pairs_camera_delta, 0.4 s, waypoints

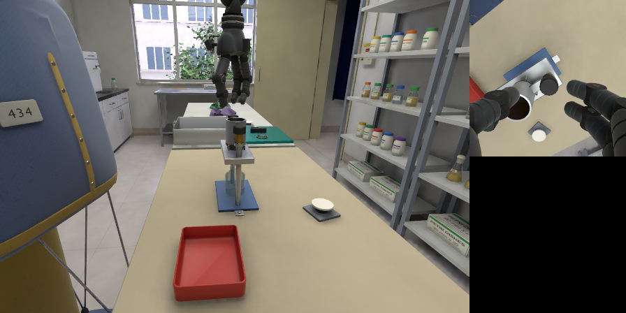R -7 -170 719, -1 94 34, 49 -29 82, 59, tips 0 -48 177, 15 33 178, -15 33 178. Base. Camera 368, 2 -94 -34

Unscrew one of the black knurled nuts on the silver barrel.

position x=-1 y=-1 z=+0 grip=-17 thumb thumb_x=+0 thumb_y=+9 thumb_z=+0 index index_x=+0 index_y=-5 index_z=+0 middle middle_x=+0 middle_y=-5 middle_z=+0
